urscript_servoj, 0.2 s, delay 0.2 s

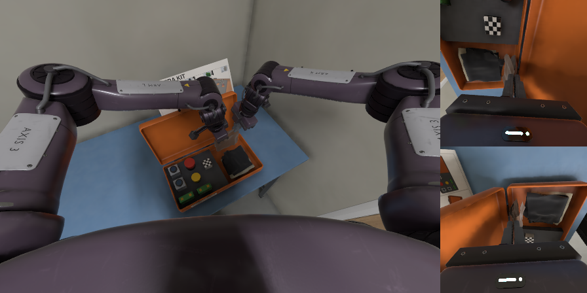R joints 91 30 -109 81 -56 9 26, 561 -95 160, 7 26 -96, -88 -44 -18, 3. L joints 90 13 -108 87 -62 -12 98, 523 -17 160, 25 -10 -96, 88 43 19, 3. Torso joints 881. Base. Head -3 58. Camera 126 -4 727, 52 -3 -85, -5 -100 0
servoj([1.5816, 0.5209, -1.9111, 1.4221, -0.9830, 0.1550, 0.4516]) # right
rq_move(248) # right
servoj([1.5688, 0.2203, -1.8822, 1.5152, -1.0894, -0.2058, 1.7152]) # left
rq_move(248) # left
set_torso([0.881])
set_base([0.000, 0.000, 0.0000])
set_head([-0.0492, 1.0189])

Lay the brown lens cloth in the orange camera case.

servoj([1.5156, 0.5869, -1.9230, 1.4895, -0.8780, 0.0540, 0.4293]) # right
rq_move(247) # right
servoj([1.5133, 0.1811, -1.9250, 1.5169, -1.0466, -0.3249, 1.7351]) # left
rq_move(247) # left
set_base([0.000, 0.000, -0.0004])
set_head([-0.0489, 1.0175])
